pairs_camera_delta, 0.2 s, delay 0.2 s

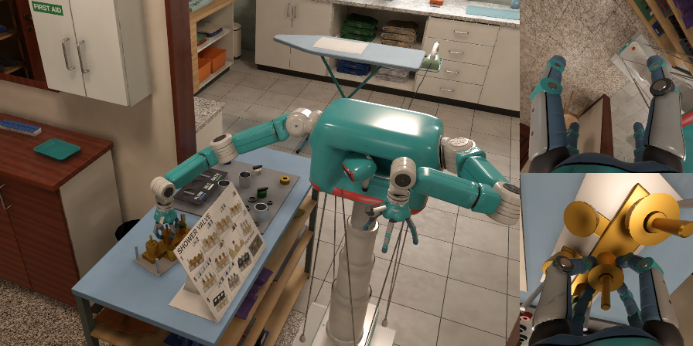R -355 233 1944, -2 84 55, -67 -42 61, 38, tips 0 -26 122, 25 0 123, 0 26 122, -26 0 122. L 381 178 1480, -2 83 55, -91 -24 33, 126, tips 0 73 123, 73 0 123, 0 -73 123, -73 0 123. Base. Camera 1348, 2 -83 -55

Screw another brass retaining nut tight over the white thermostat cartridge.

R: position x=+2 y=-1 z=+1 rotation rx=-0.9 ry=+35.5 rz=+23.2 grip=-15 thumb thumb_x=+0 thumb_y=+18 thumb_z=-8 index index_x=-25 index_y=+0 index_z=-12 middle middle_x=+0 middle_y=-24 middle_z=-11 ring ring_x=+25 ring_y=+0 ring_z=-12 | L: position x=+1 y=-1 z=+0 rotation rx=-0.1 ry=+0.0 rz=+0.1 | base forward=+0 left=+0 turn_left=+0.0
